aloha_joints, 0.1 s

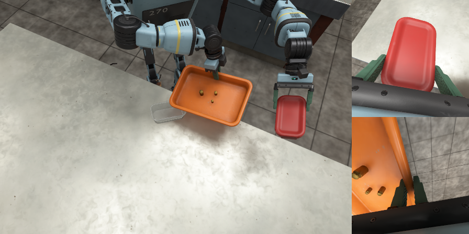R joints 126 3 -100 84 -87 68 37, 514 96 155, 22 20 -95, -71 70 -2, 14. L joints 116 29 -79 54 77 -55 -16, 792 253 259, 71 -19 -68, -53 -78 -33, 97. Torso joints 436. Camera 1036 -293 1018, -40 15 -90, 33 95 1
[2.032, 0.514, -1.383, 0.943, 1.344, -0.961, -0.276, 0.88, 2.205, 0.054, -1.752, 1.473, -1.521, 1.190, 0.639, 0.13, 0.436]

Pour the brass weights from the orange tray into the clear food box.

[2.032, 0.516, -1.383, 0.946, 1.343, -0.961, -0.274, 0.79, 2.209, 0.097, -1.730, 1.512, -1.527, 1.161, 0.646, 0.00, 0.436]
